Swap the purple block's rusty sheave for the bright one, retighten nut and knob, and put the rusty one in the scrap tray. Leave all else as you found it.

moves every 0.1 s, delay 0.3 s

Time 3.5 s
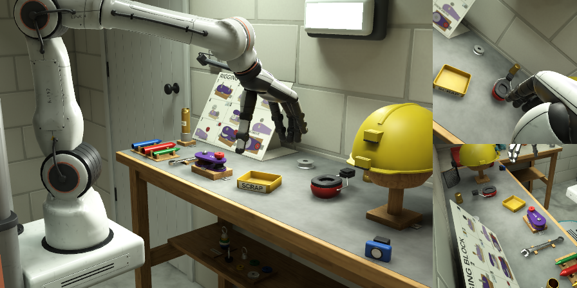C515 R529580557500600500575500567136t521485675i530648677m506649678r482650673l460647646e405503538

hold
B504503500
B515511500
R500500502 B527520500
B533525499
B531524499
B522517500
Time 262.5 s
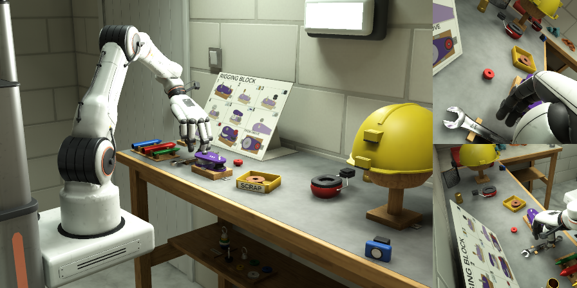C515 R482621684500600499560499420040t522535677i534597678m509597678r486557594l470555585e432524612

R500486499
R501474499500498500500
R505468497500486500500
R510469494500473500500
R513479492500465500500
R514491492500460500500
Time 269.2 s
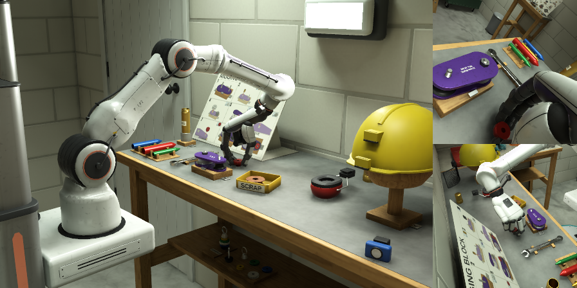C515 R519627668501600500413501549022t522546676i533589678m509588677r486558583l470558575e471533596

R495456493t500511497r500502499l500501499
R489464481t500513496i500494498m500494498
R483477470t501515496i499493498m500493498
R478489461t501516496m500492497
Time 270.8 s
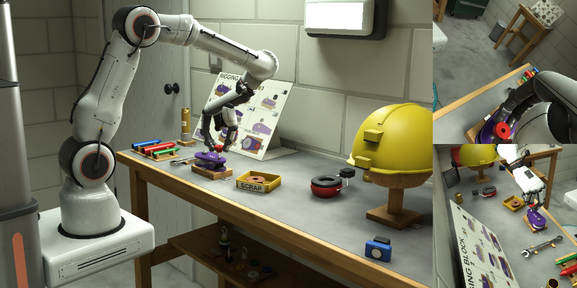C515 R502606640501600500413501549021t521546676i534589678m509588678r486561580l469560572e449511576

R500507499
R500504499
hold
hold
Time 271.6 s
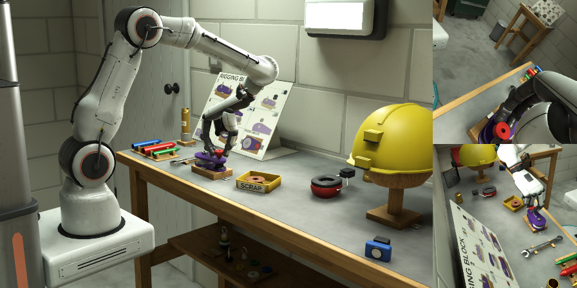C515 R502610640501600500413501549022t521546676i534589677m509588678r485561579l468560572e451512577

hold
R499500499t502512497
hold
R499500499500502500500
R499500499500510500500t502514496i499494498m499493497
R499500498500521500500t502516496i499493498m499492497
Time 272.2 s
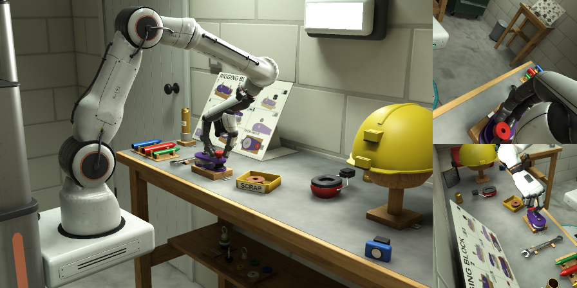C515 R502611640501600500413501549022t521545676i534588677m509588678r485561579l468560572e451512577

R499500498500535500500t502517495m499492497
R498500498500545499500
R498500498501550499500
R498500499501550498500
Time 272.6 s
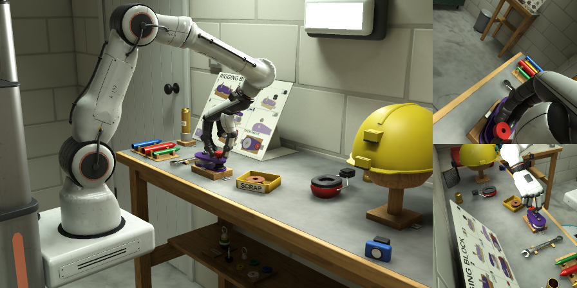C515 R502611640500600500422500562021t521545676i534588677m509588677r485561579l468560572e448510574

R498500499501544498500
R498500499501539498500
R498500499501535498500
R498500499500530498500
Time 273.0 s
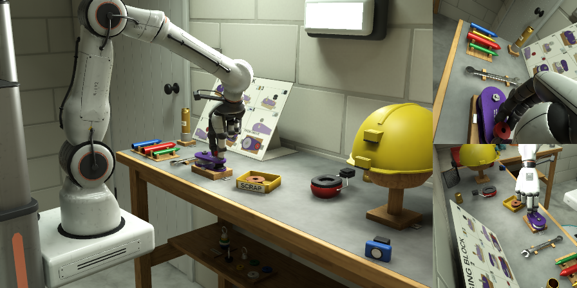C515 R502611640499600499481501598021t521546676i534588677m508588677r485561579l468560572e431504564

R499501499500525499500
R499501499500523499500
R499500499500520499500
R499501500499518499500
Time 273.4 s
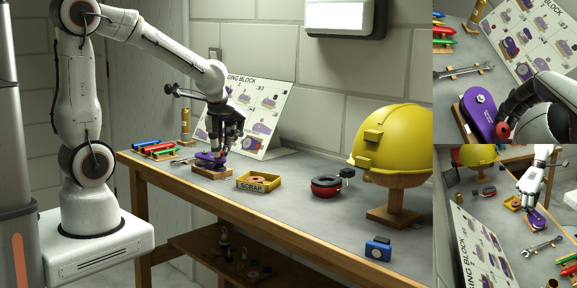C515 R502611640500600499533501594021t521546676i534588677m508588677r485561579l468560572e417503556

R499501500499517499500
R499500499499516499500
R499501499500516499500
R499501500500516499500i498492498m500491497
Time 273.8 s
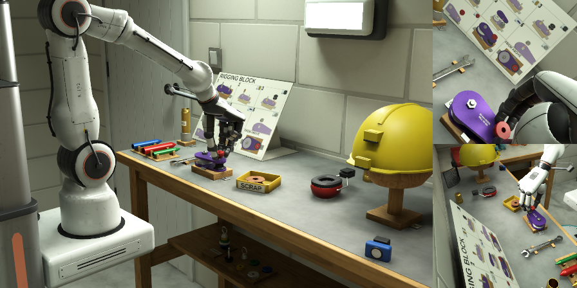C515 R502611640500600500563500578021t521546676i534588677m508588677r485561579l468560572e412503552

R499500500499517500500
R500501500499518500500
R500501499499519500500
R500500499499521500500
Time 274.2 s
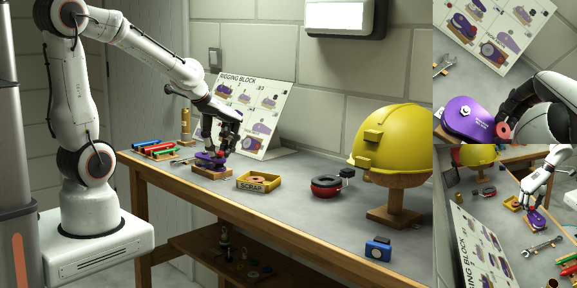C515 R501611640501600500578499563021t521546676i534588677m508588678r485561579l468560572e411503550

R500501500499525500500
R500501500499531499500
R500500500499535499500
R500500500499542500500
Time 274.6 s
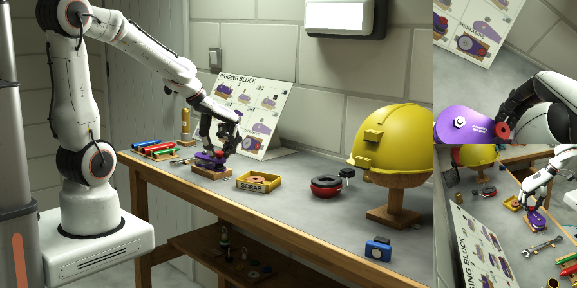C515 R501611640500600500594500533021t522546676i533589678m509588678r485561579l468560572e413503550

R501500500499547501500
R501500500499549501500
R501500500498551500500
R501500500498551501500
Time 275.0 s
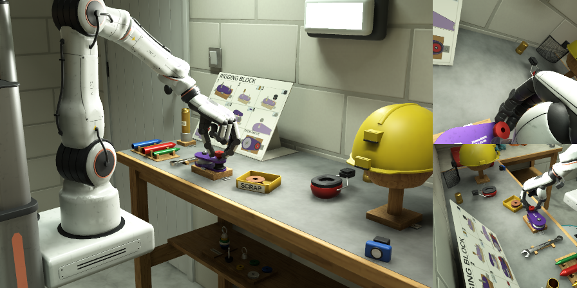C515 R501611641501600501597500478021t522546676i533589678m509587678r485561579l468560572e419503559

R501500500499551501500
R501500499500549501500
R501500499500549501500
R502500499500550501500
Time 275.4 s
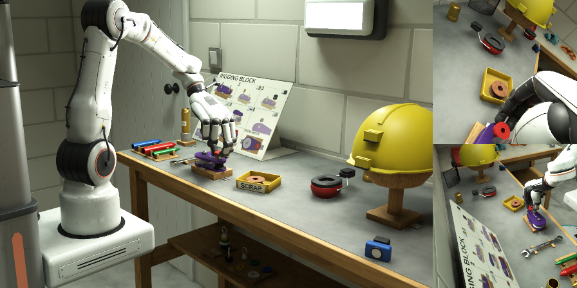C515 R502611641501600500555500416021t522545676i533588678m509587678r485561579l468560572e430507579

R501500499500551501500
R501500499500550501500
R501500498501550501500
R501500498501551501500
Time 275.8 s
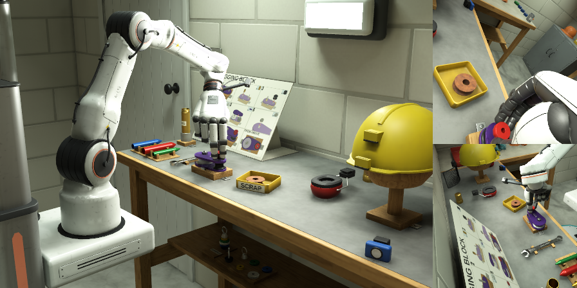C515 R502611641501600500483500401021t521545676i533588678m509587678r485561579l468560572e443515593

R501500498501549501500
R501500498502540501500
R500500498502529500500
R500499498502516500500
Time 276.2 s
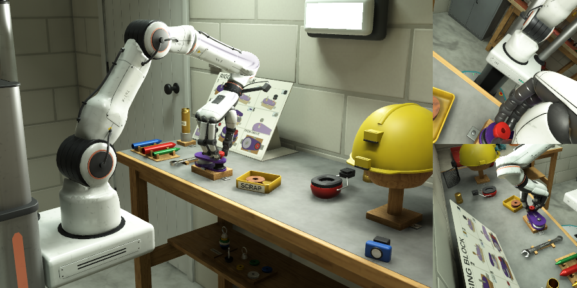C515 R502612641501600499426500433021t521545676i533588678m509587678r485561579l468560572e454520595

hold
R500500499
hold
Rt501513496i499494498m500494497
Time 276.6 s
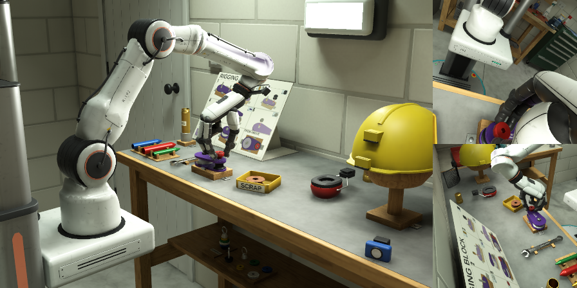C515 R502612640501600499404500472021t521545676i533588678m509587678r485561579l468560572e457519590

Rt500505499i500498499m500498499
Rt500499500i500501500m500501500
Rt500499500i500501500
Rt500498500i500502500m500501500
Rt500498500i500502500m500502500
Rt500495500i500505500m500506500r500499501l500499501
Rt500494500i500506500m500508500r500498506l501498505
Ri500504500m500505500r500498505l502496506
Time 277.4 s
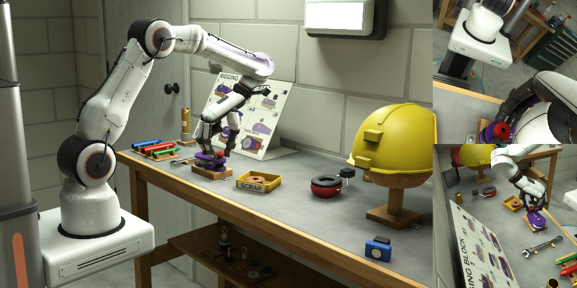C515 R502612640500600500404500472025t521544676i533590678m509589678r485561579l468560572e457519590

Rr500498509l501499506
R499499499500499500500r500500505l500499503
R499499499500491500500r500501505l500500502
R500499499500480500500r500500503l501500502
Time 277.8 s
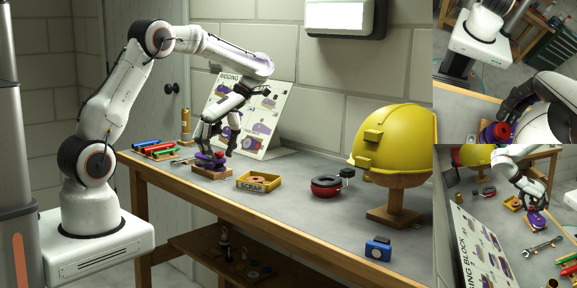C515 R502612640500600500404500472037t521538676i533596678m509596678r485559583l469558575e457519590

R499499500500467500500r500500503l501500502
R498500501499456500500r500499502l501500502
R498500501499450500500r500499502l500500502
R499499500499450500500l500500502
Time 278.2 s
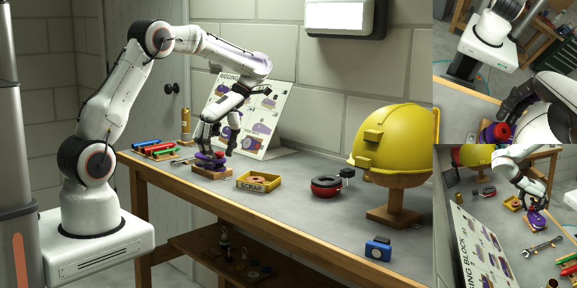C515 R502612640500600501407501463038t521537676i533596678m509597678r485559590l469556580e456520591

R499499499499450499500
R498499499499449499500l501499501
R498499499499449499500l501499501
R499498499499451499500
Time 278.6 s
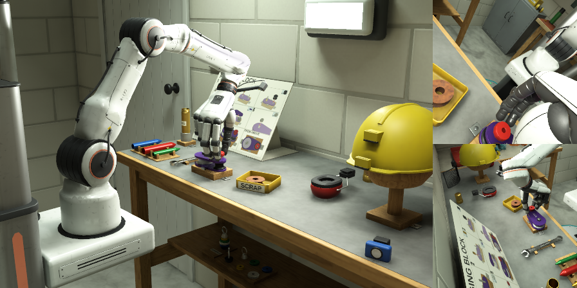C515 R502612641499600501457501410038t521537676i533596678m509597678r486557594l469556583e449518595

R499498499500451499500
R498498499500451499500
R498498498500450499500
R498499498500451499500
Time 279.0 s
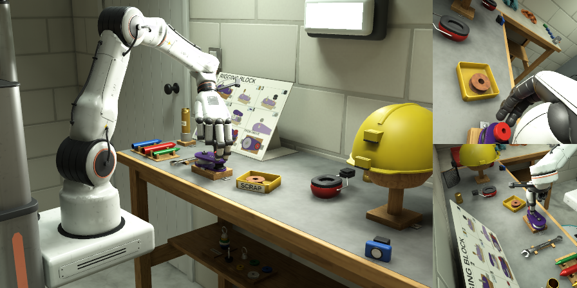C515 R502612641499600500531500405038t521537676i533596678m509597678r486557594l470555584e437511588

R499499498501449500500
R499499498501450500500
R499498498502457499500
R498498498502463499500
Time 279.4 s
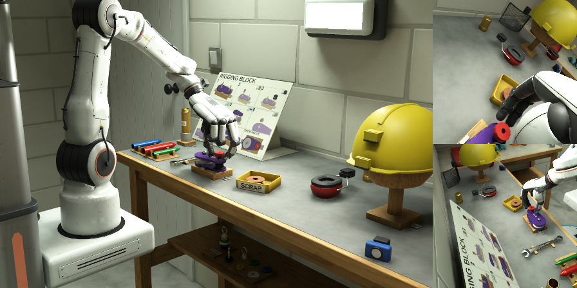C515 R502612641499600499587500451038t521537676i533596678m509597678r486557594l470555584e425504571

R499499498501467500500
R499499498501472500500
R500499498502477500500
R500498499502479500500
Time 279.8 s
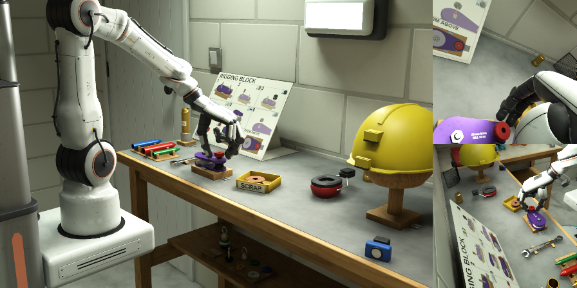C515 R501611640500600498599500515038t521537676i533596678m509597678r486557594l470555584e416503554

R501499499502481500500
R501499499501483500500
R500499499501484500500
R500499499501484500500
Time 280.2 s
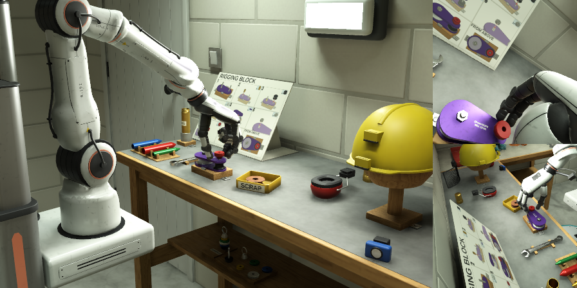C515 R501611640500600498586501551038t521537676i533596678m509597678r486557594l470555584e412503550

R501499499501484500500
R501500499501483500500
R500500499501483501500
R500499500501482501500
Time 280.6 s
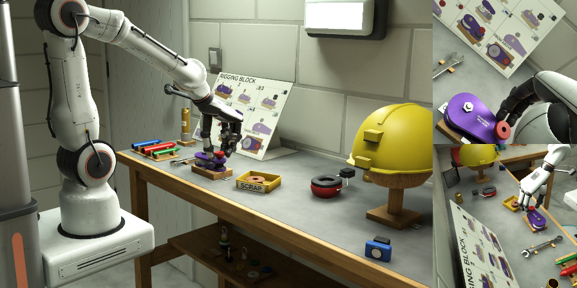C515 R501611640501600499572500569038t521537676i533596678m509597678r486557594l470555584e411503551

R500499500501480501500
R501499499501478501500
R501499499501475501500
R501500500501470501500
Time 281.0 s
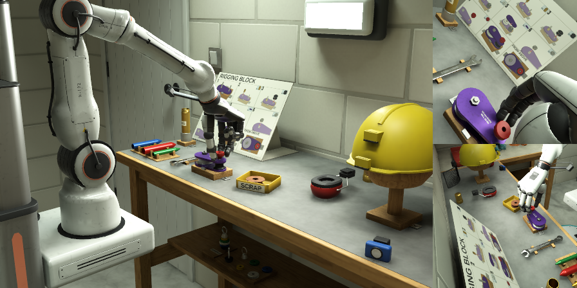C515 R501611640501600499549500587038t521537676i533596678m509597678r486557594l470555584e414503553

R501500500500465501500
R501500500500461501500
R501500499500455502500
R501500499499451502500
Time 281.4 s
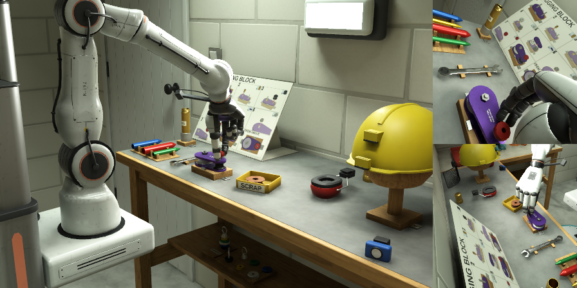C515 R502611640502600499519500598038t521537676i533596678m509597678r486557594l470555584e421503558

R501500500499450502500
R500500500499458502500
R501501500498467502500i500501500
R500500499498480502500t500505500i500496500m500494500
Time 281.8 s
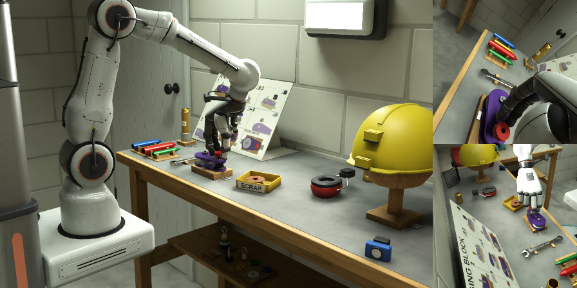C515 R502611640502600501457500590039t521537676i533596678m509597678r486557594l470555584e439506568

Rt500511500i500490500m500489500
R499500499499499501500i500490500m500490500
Rt500503500i500496500m500495500
Rt501503499i500500499m500498499
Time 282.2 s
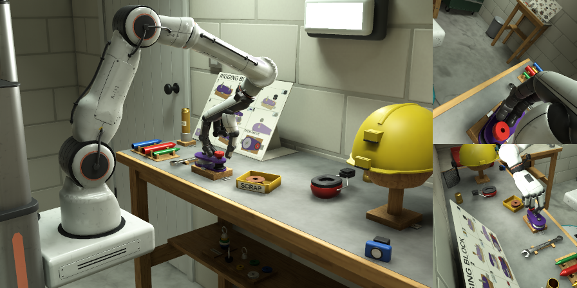C515 R502611640501600501414501550036t521538676i533596678m509595678r486557594l470555584e450511576

Rt501510497i499497499m500496498r500500496l501501497
Rt502517495i499493498m500492496l501501496
Rt502517495i499492498r500500496
Rt502518495i499491498m500491497r500500496l501501496
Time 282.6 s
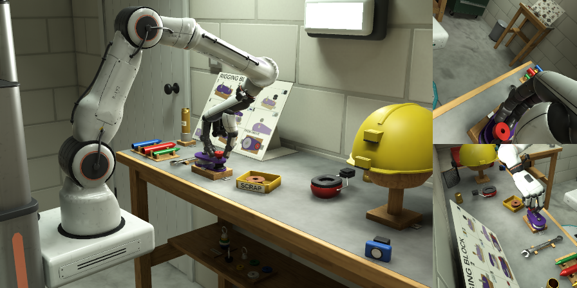C515 R502611640501600500413500549024t521543677i534589678m509588679r486557594l470555584e451512577

Rr500500496
Rr500501496l501501497
Rr500501496l500501497
hold
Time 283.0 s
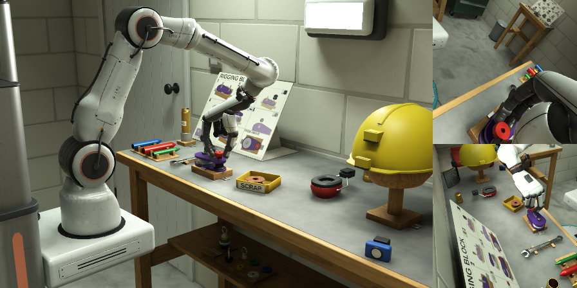C515 R502611640500600500413500549022t521545676i534589678m509588678r486557589l470557580e451512577

R499499499500506500500r500501496l500501497
R499499498500516500500
R499500498500530499500
R499500498500542499500m499491496r499502498l500501499
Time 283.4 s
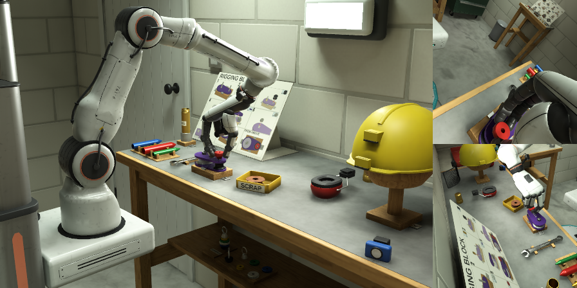C515 R502611640500600500414500550022t521545676i534588678m509588678r486558584l470558575e451512577

R498500498500549499500
R498500498501550499500
R498500498501546498500
R498500499501540498500
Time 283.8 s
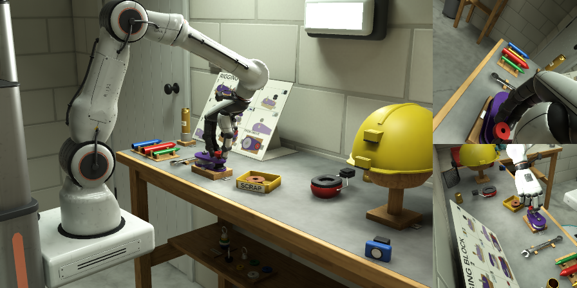C515 R502611640500600499448501586022t520545676i534588678m509588678r486560580l469559573e443507570

R498500499501536498500
R498500499500531498500
R498500499500527498500
R499500499500524498500
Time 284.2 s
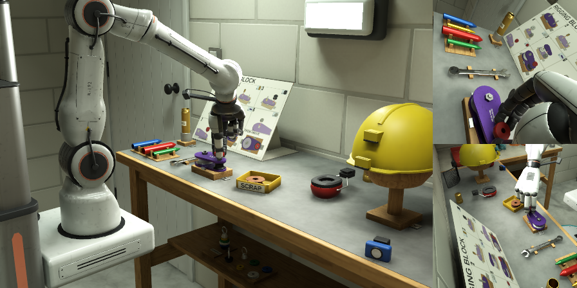C515 R502611640499600499512501599022t520545676i534588678m508588678r485560580l469560573e425503560

R499500499500521499500
R499500499500519499500
R499500499499518499500
R499500499499517499500
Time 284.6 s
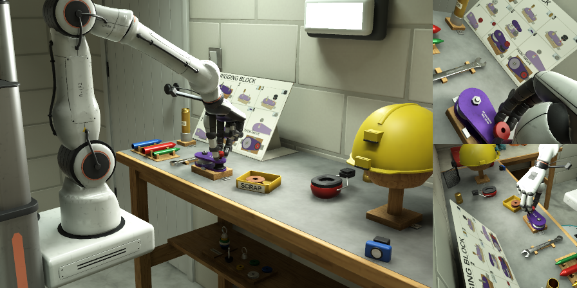C515 R502611640500600500549500587021t520546676i534588678m508588678r485560580l469560573e415503554

R499500499499516499500
R499500499500516499500
R499501499500516500500t504517495i498491497r500501499
R499500499499516500500
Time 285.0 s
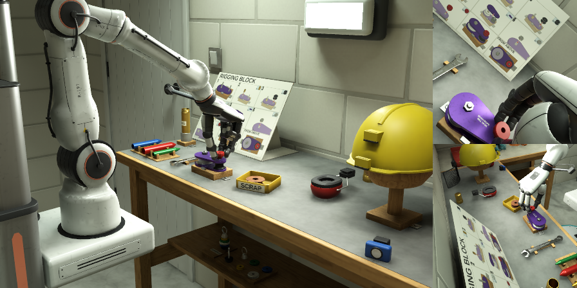C515 R501611640500600500571500571021t520546676i534589678m508588678r485560580l469560573e412503551

R500500500499519500500
R500500500499520499500
R499500500499523499500
R500500500499529500500
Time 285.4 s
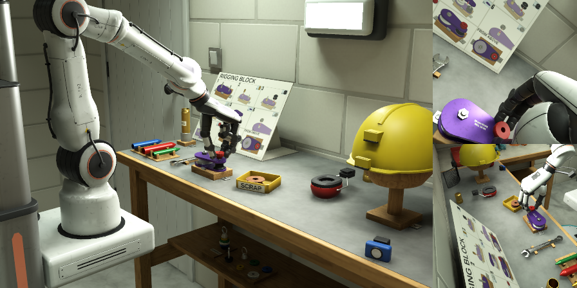C515 R501611640500600500586500552021t521546676i534589678m508588678r486561580l469560573e411503550

R500500500499534500500
R500500500499539500500
R501500501499545500500
R501500501498549500500
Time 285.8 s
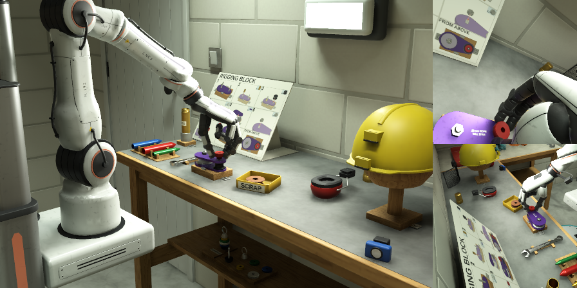C515 R501611640500600501599500515021t522546676i534589678m508588678r486561580l469560572e415503552

R501500501498550500500
R501500501499550501500t501517495m500493498
R502499500499549501500
R502500500499549501500
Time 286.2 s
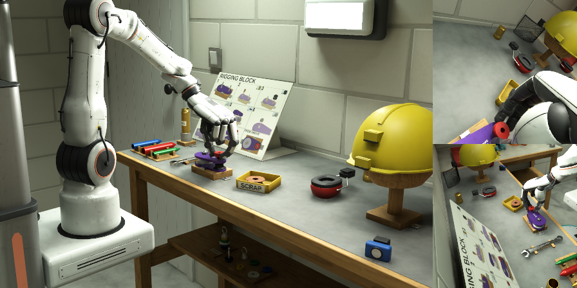C515 R501611641501600501586500449021t522545676i534589678m508587677r486561580l469560572e423503567

R501500500499551501500
R501500499500551501500
R501500499500550501500
R501500499500551501500
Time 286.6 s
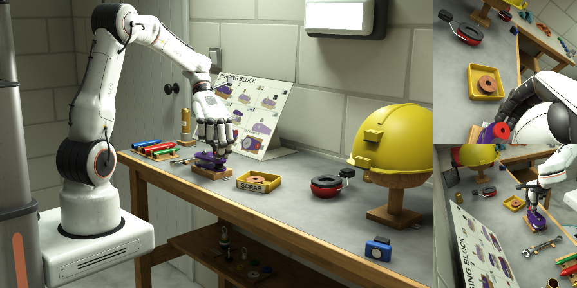C515 R502611641501600500528500404022t521545676i534588678m508587678r486561580l469560572e435510586

R501500499500550501500
R501500498501549501500
R501500498501551500500
R501499498501545500500
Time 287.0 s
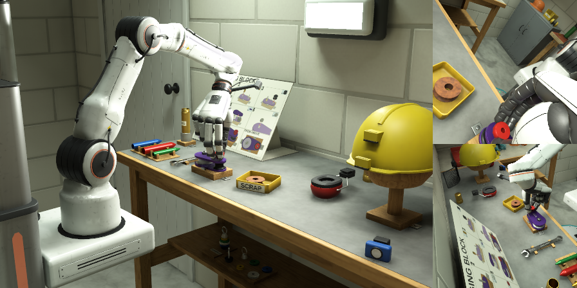C515 R502612641501600499455500411021t521545676i534588678m508588678r486561580l469560572e448518595

R500499498502534501500
R500499498502522501500
R500499499501509500500
hold
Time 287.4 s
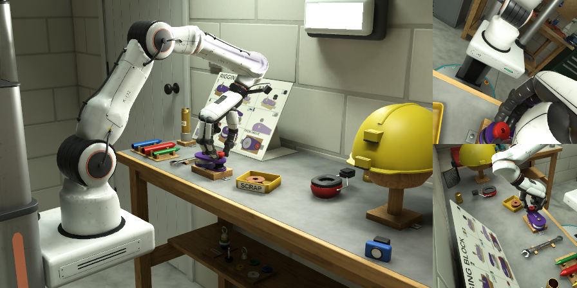C515 R502612641501600499408500460021t520545676i534588678m508588678r486561580l469560572e456520593

R500499499501500500500
hold
Rt502509498i499495499m500496499
Rt500499500i500499500m500499500
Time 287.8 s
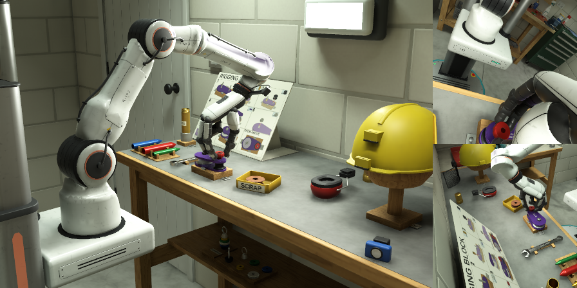C515 R502612641500600499404500473021t521545676i534588678m508588678r486561580l469560572e457519590

Ri500501500m500501500
Rt500499500i500501500m500501500
Rt500498500i500502500m500502500
Rt500497500i500503500m500503500
Rt501493500i499507499m500508499r500499502l501497503
Ri499506500r500497509l500498504
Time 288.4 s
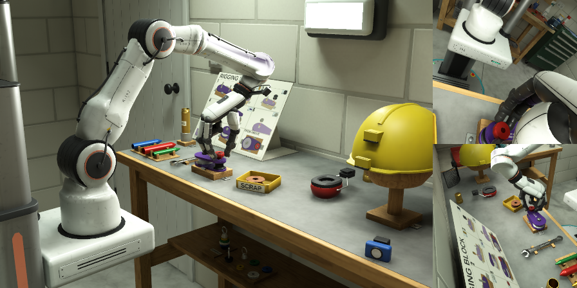C515 R502612641500600500404500473026t520543676i534591678m508590679r486561580l469560572e457519590

Ri500503500m500504499r500499507l501497508
Rr500499503l500499505
R499500499500495500500i500499500r500500503
R499500499500485500500l501500502
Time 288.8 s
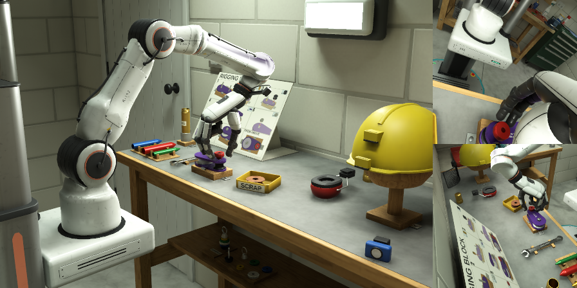C515 R503612640500600500404500473039t521537676i533597678m508597678r486558586l469557576e457519590

R499499500500472500500r500500503l501500502
R499499500500459500500r500500503l501500502
R499500500500453499500r500500503l500500502
R498499500499450499500l500500502
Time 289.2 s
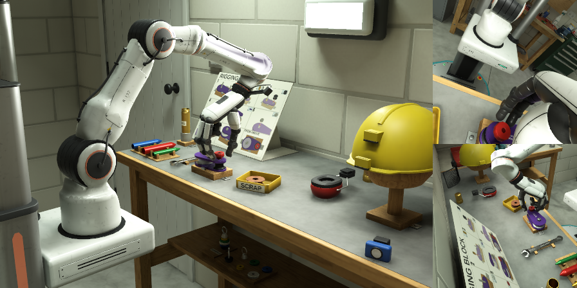C515 R502612640500600500409500457040t521536676i534597678m508597677r486558589l469556581e457520591

R498499500498450499500r500499502l501499502
R499499500499450499500
R499499499499450500500
R499498499499451499500
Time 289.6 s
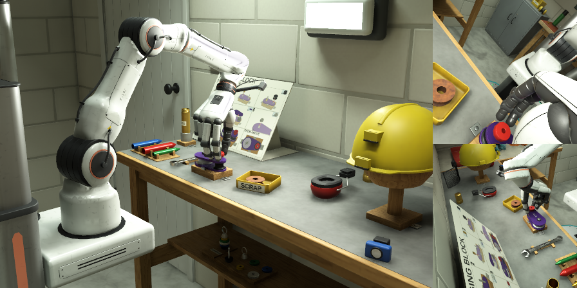C515 R502612641500600501459501409040t521536676i533597678m508597677r486558593l469556584e450518595

R499498499500451499500
R498498499500450499500
R498498498500449499500
R498498498500450499500
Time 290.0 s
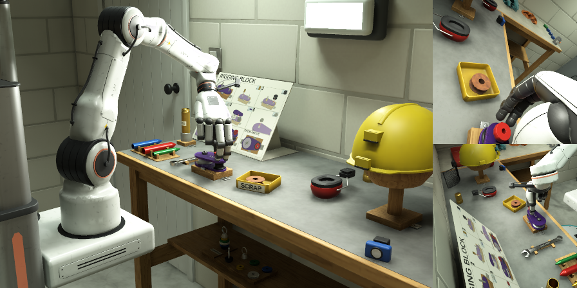C515 R502612641499600500532500405040t521536676i533597678m508597677r486557594l470555585e438512589

R499499498501450499500
R499499498501450500500
R498499498501454500500
R499498498502461499500
